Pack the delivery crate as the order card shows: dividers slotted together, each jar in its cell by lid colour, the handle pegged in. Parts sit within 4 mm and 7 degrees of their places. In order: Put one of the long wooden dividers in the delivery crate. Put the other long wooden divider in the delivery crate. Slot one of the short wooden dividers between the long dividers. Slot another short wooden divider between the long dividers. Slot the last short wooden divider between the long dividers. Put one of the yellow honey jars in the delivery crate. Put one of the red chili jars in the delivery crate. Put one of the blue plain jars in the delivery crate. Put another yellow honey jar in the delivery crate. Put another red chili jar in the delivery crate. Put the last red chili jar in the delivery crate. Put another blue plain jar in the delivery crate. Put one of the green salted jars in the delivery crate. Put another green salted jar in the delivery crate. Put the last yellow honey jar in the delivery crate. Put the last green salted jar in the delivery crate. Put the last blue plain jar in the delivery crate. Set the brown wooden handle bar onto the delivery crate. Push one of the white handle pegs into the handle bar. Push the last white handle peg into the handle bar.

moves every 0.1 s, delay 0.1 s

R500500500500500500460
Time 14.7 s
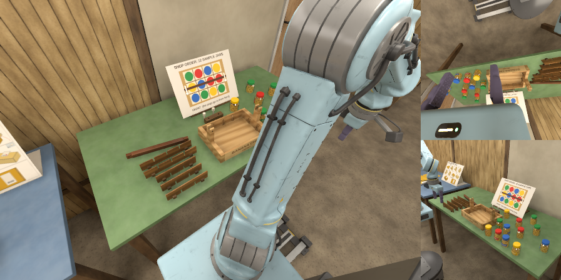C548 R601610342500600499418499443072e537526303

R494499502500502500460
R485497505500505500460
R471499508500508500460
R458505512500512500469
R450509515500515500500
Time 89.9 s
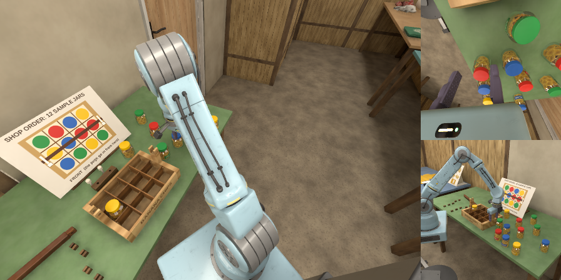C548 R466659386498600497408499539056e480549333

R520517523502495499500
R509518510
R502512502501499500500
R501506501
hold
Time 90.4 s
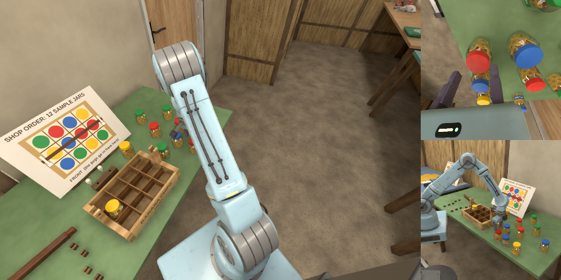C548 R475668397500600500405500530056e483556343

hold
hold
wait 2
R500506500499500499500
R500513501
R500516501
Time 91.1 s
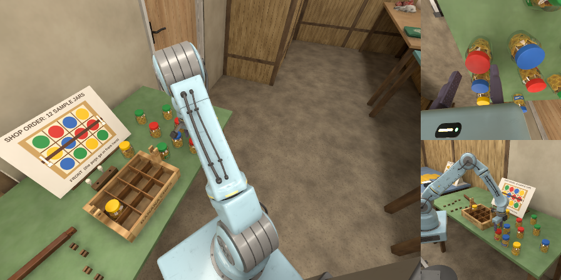C548 R475669397501600500405501530056e483556344

R501513500
R501509499
R500505499
R499502500
hold
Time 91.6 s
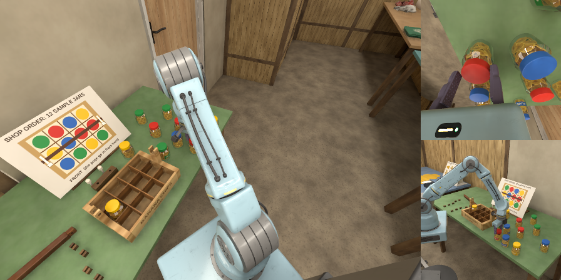C548 R475675397501600499405501530056e482560347

hold
R500500500500501500482
hold
R500500500500500500500
hold
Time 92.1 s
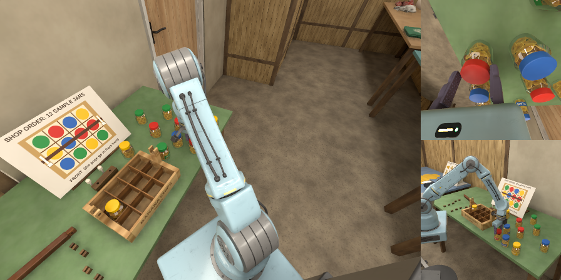C548 R475675397501600499405501531056e482560347

hold
hold
hold
hold
R500487500500500500490
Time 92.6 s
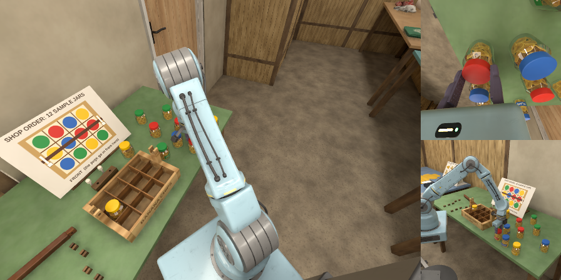C548 R475675397501600499405501531046e482560347

R500473500
R500459500
R500451501
R500447500
R500446500
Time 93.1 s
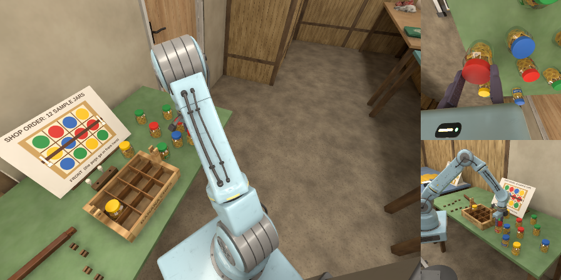C548 R475656397501600499405501531046e484551339

R499447500
R496448498
R486453490500498500500
R475462480500496500500
R466479472499494500500
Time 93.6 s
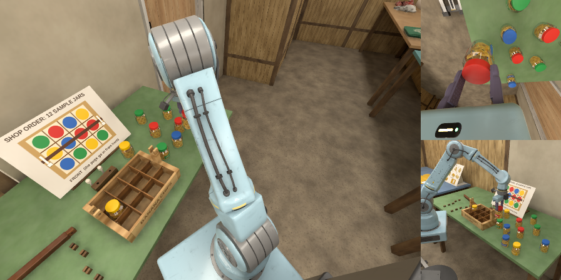C548 R469627393501600499404501528046e489538323

R461493468499493500500
R459501466500493500500
R458502464500493500500
R458502464500493500500
R459504465500493500500
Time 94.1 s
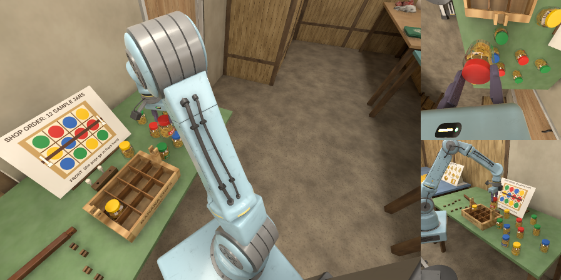C548 R447626374501600499401501515046e483536313

R461508467500493500500
R464513470499493500500
R473521478499495500500
R482528485500497501500
R491532491
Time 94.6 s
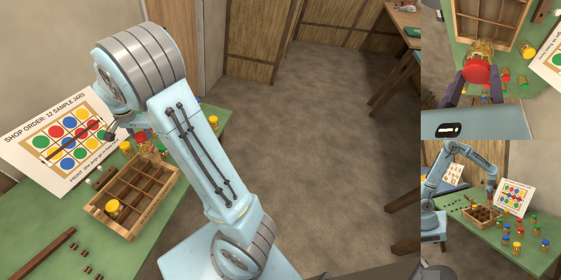C548 R431633361501600499400501506046e476537310

R496533496
R499534499
R500533500
R501530499
R501523500
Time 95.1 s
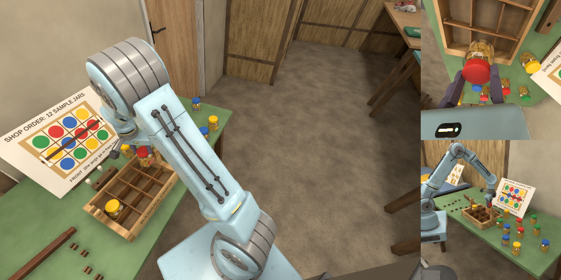C548 R429653359501600499400501505046e468545315

R500513500
R500506500
hold
hold
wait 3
R501505500
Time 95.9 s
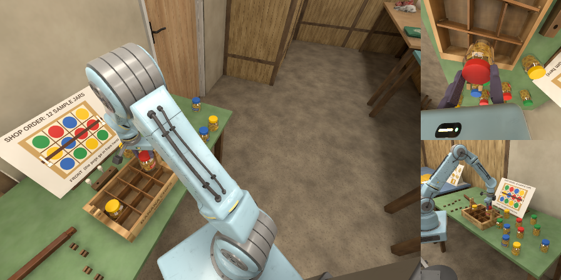C548 R429657359501600499400501505046e466547316

R502511500499500500500
R501513500
R500513500
R500516500
R501521500
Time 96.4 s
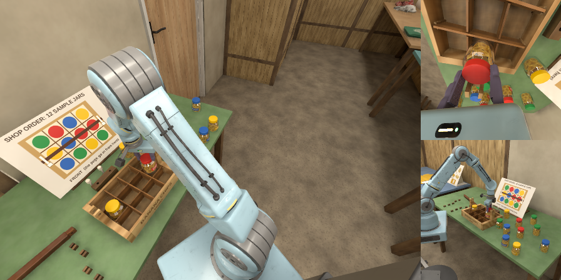C548 R430662359501600498400501505046e464549319

R500522500
R500521500
R500515500
R501509500
R500503499
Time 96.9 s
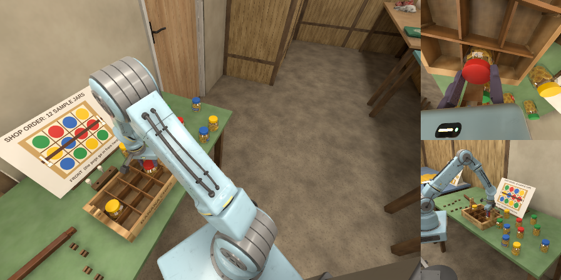C548 R430673359501600498400501505046e460556323

R500501500
hold
R500501500
R500501500500500500510
hold
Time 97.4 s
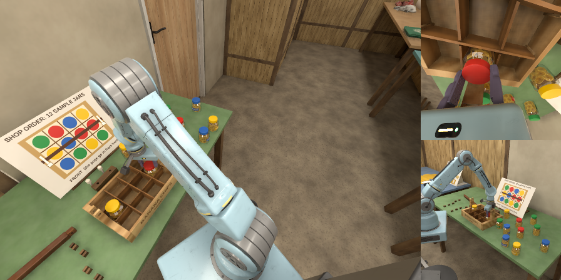C548 R430673359501600498400501505047e460556323

R500501500
hold
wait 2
R499499500
R497495500
R497485500
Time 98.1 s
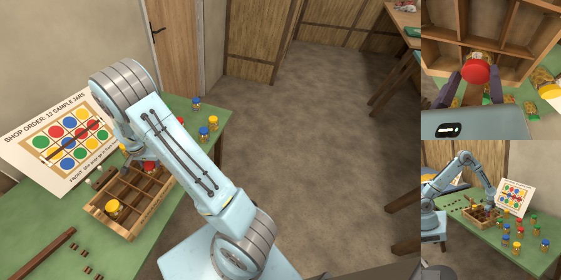C548 R430673359501600498400501505056e460556323

R499474501
R501463503
R503456507
R510463519
R517477533
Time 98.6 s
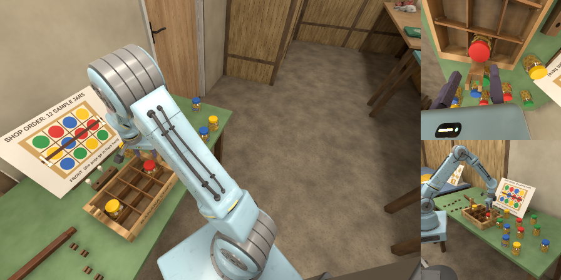C548 R431654363501600499400501505056e468546318

R521495543
R522507545
R523512546
R523512546501500500500
R524513546
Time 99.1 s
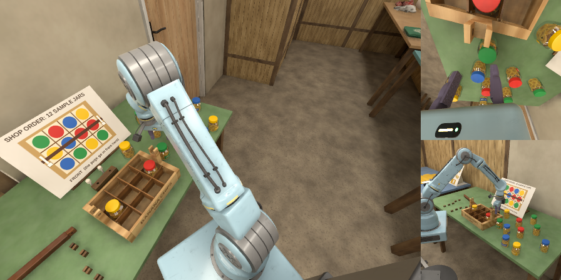C548 R443656387501600498400501505056e473553333

R522513543
R520515537
R516518529
R509520517
R503519506
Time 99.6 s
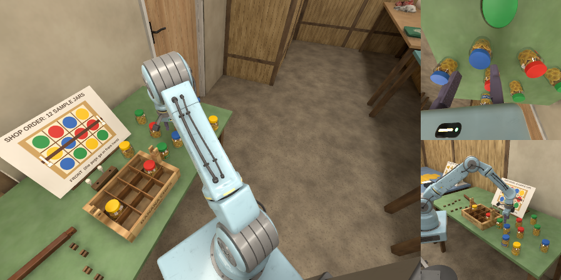C548 R452665405501600498400501505056e476563346

R500513501
R500506500
R500501500
hold
hold
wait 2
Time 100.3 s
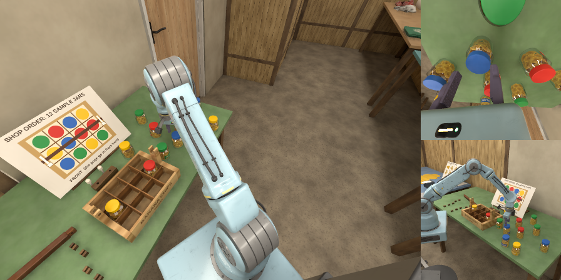C548 R452669405501600499400501505056e475565347

R499506500501500500500
R499513500
R499515500
R500512501
R500509501
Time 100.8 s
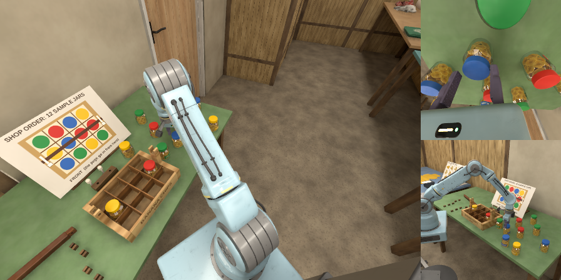C548 R452673405501600500400501505056e474567348

R500505500
hold
R500500500
R500501500500500500482
hold
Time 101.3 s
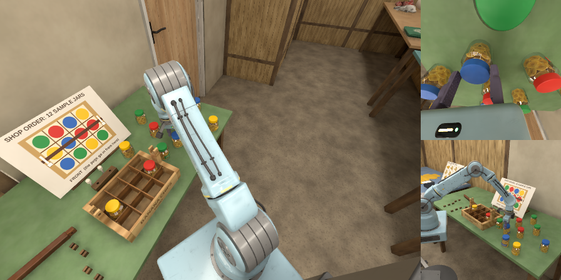C548 R452675405501600500400501505056e474569349

R500500500
hold
hold
hold
R500486500
R500471500
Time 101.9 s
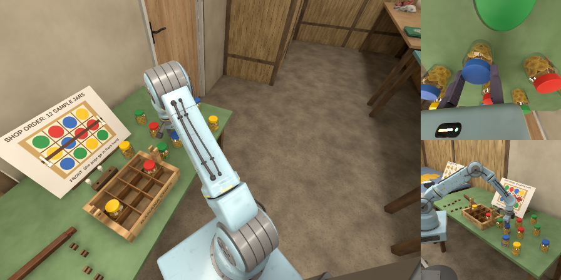C548 R452676405501600500400501505046e474569349

R499457499
R498449498
R493447492
R488450486
R480455477
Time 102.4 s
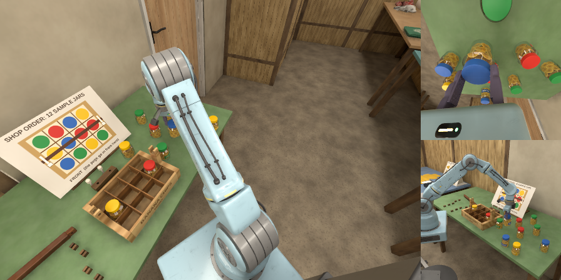C548 R450650403501600500400501505046e477554338

R474463470
R469474464
R466482461
R464489459
R465496459
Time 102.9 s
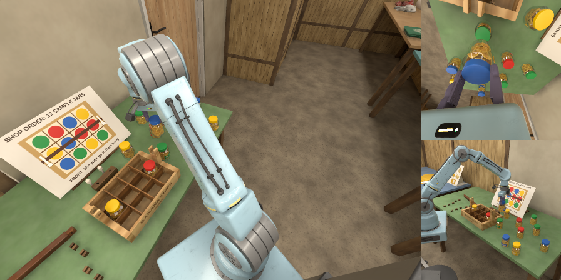C548 R434634385501600500400501505046e473545323

R464503458
R464510457
R466516459
R467520461
R471522466
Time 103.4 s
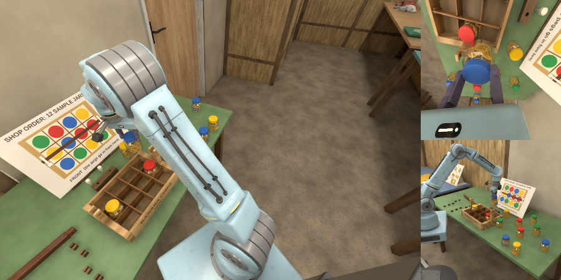C548 R417638364501600500400501505046e466546314

R477523473
R486523483
R494522493
R499514499
R500506500
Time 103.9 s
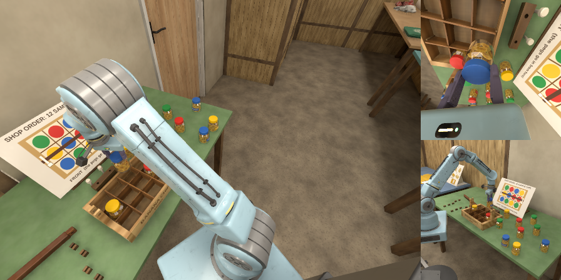C548 R407650352501600500400501505046e457551310

R501501500
hold
hold
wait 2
R500507501
R500515501499499500500
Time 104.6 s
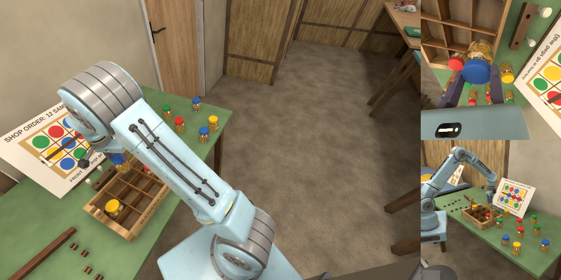C548 R407652352501600500400501505046e457551310

R501519501
R501518500
R500516499
R499515500
R500516500
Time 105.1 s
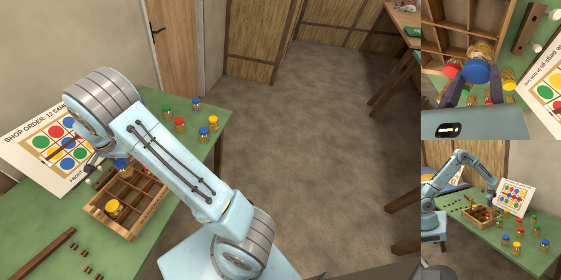C548 R407661352501600499400501504046e454556313

R500520500
R500522500
R501520500
R501515500
R500509500
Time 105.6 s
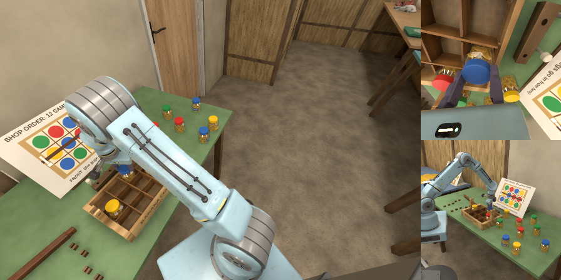C548 R407671352501600499400501504046e450561316

hold
hold
R500501500500500501510
hold
hold
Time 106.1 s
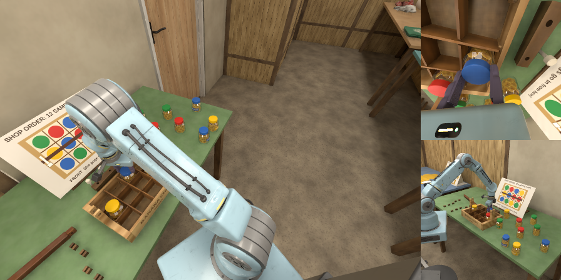C548 R407674352500600499400500504054e449563317

hold
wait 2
R499498500
R497495500
R497486502
R496479508
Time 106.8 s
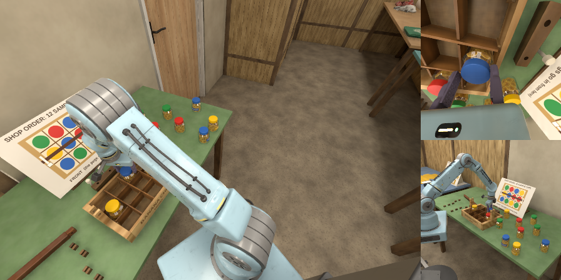C548 R406672352500600499400500504056e450561316

R491482525
R485491542
R482497551
R482497552
R482496551
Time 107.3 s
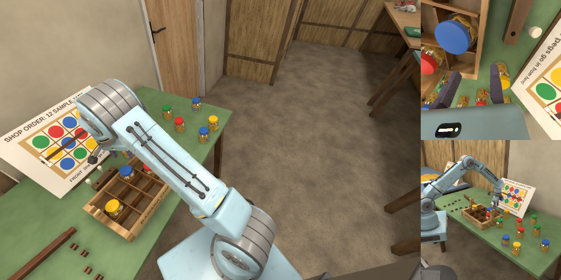C548 R400666368500600499400500504056e449567323

R484498545
R489506531501500500500
R495514515
R498511505
R499505502
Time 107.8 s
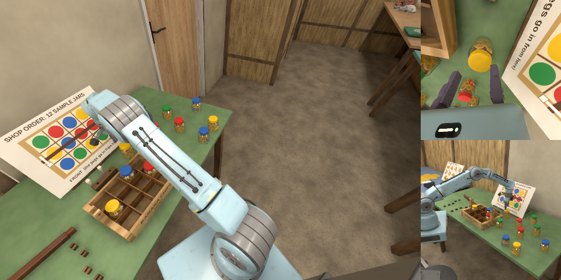C548 R394668388501600499400501504056e446586335

hold
hold
hold
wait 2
R500506500
R500512500499501499500
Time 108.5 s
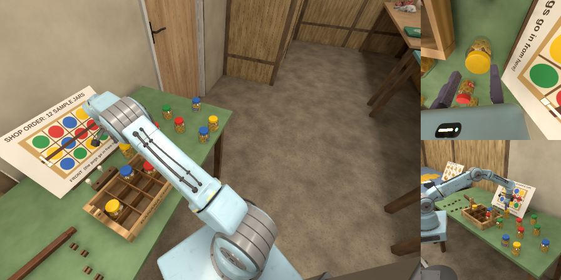C548 R393669388501600500400501504056e446586335

R500515500
R500513500
R500508500
R500505500
R500502500
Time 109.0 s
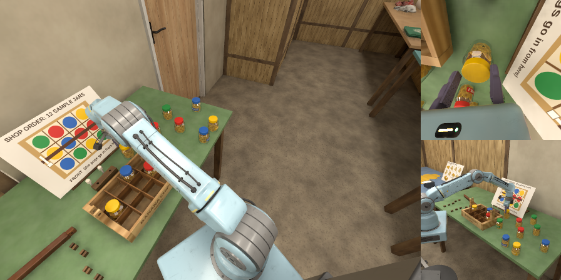C548 R393675388502600499400502505056e445590336

hold
R500501500500500500482
hold
R500500500
hold
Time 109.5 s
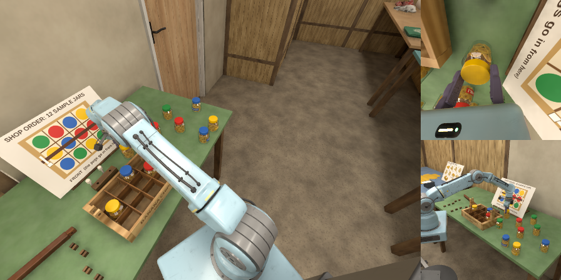C548 R393676388502600499400502505047e445590336

hold
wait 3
R500489500
R500478499
R504467495
R509463490500499500500
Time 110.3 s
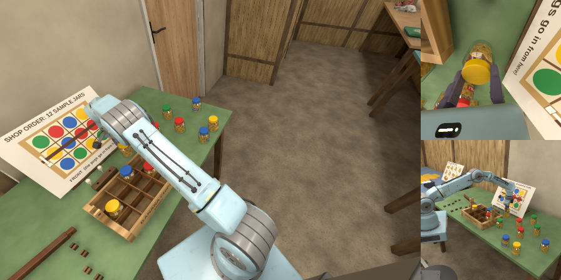C548 R393671388501600499400501505047e446588336

R518465482500496500500
R525471475500495500500
R528476471500495500500
R529478469499495500500
R529480470499495499500
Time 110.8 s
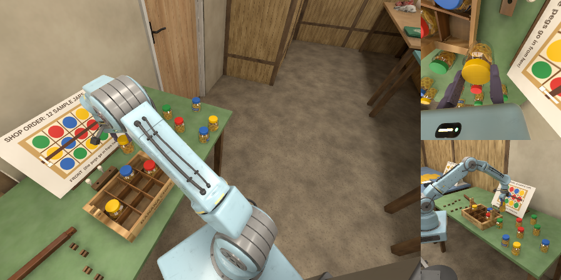C548 R405653376500600499400500498047e457560324

R526484474500495499500
R516496483
R507508493
R502511498499499499500
hold
